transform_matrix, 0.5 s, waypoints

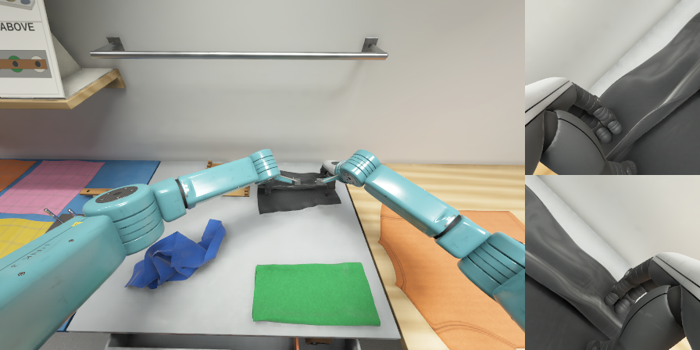R 643 -215 776, 5 0 -100, 100 -1 5, 44, tips 15 18 124, 21 77 125, 4 77 125. L 639 -17 775, 2 0 -100, -100 1 -2, 33, tips 15 -23 124, 21 -71 125, 4 -71 125. Base. Head 0 45. Camera 178 0 1292, 71 0 -71, 0 -100 0
right matrix: 0.013 0.999 0.049 0.643 1.000 -0.012 -0.001 -0.215 -0.001 0.049 -0.999 0.776; gripper: 0.044; thumb: 0.015 0.018 0.124; index: 0.021 0.077 0.125; middle: 0.004 0.077 0.125
left matrix: -0.014 -1.000 0.019 0.639 -1.000 0.014 0.000 -0.017 0.000 -0.019 -1.000 0.775; gripper: 0.033; thumb: 0.015 -0.023 0.124; index: 0.021 -0.071 0.125; middle: 0.004 -0.071 0.125
base: 0.000 0.000 0.000
head: 0.001 0.785

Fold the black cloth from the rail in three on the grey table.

right matrix: 0.013 0.999 0.047 0.636 1.000 -0.013 -0.002 -0.215 -0.002 0.047 -0.999 0.772; gripper: 0.066; thumb: 0.016 0.004 0.124; index: 0.021 0.086 0.125; middle: 0.004 0.085 0.125
left matrix: -0.013 -1.000 0.019 0.636 -1.000 0.013 0.000 -0.017 -0.001 -0.019 -1.000 0.772; gripper: 0.044; thumb: 0.016 -0.015 0.125; index: 0.021 -0.074 0.125; middle: 0.004 -0.074 0.125
head: 0.003 0.784
